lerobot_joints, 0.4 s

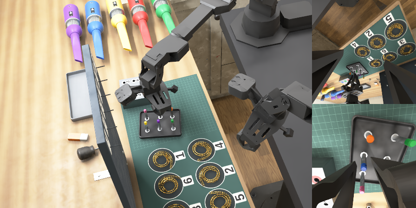R joints 39 44 51 -2 83 25, 497 -128 42, 4 0 -100, -23 97 -1, 24. L joints 59 0 94 -6 66 9, 295 111 184, 25 -24 -94, 78 62 5, 66. Camera 517 615 989, -2 -63 -78, -98 16 -11
{"right_j1.pos": 38.7, "right_j2.pos": 43.8, "right_j3.pos": 51.5, "right_j4.pos": -1.5, "right_j5.pos": 83.2, "right_j6.pos": 25.3, "right_grip.pos": 37, "left_j1.pos": 59.3, "left_j2.pos": 0.1, "left_j3.pos": 94.4, "left_j4.pos": -5.7, "left_j5.pos": 65.7, "left_j6.pos": 8.8, "left_grip.pos": 100}

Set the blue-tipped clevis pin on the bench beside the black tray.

{"right_j1.pos": 38.6, "right_j2.pos": 43.8, "right_j3.pos": 51.5, "right_j4.pos": -1.3, "right_j5.pos": 83.2, "right_j6.pos": 25.3, "right_grip.pos": 0, "left_j1.pos": 59.2, "left_j2.pos": 0.1, "left_j3.pos": 94.4, "left_j4.pos": -5.7, "left_j5.pos": 65.7, "left_j6.pos": 8.8, "left_grip.pos": 100}
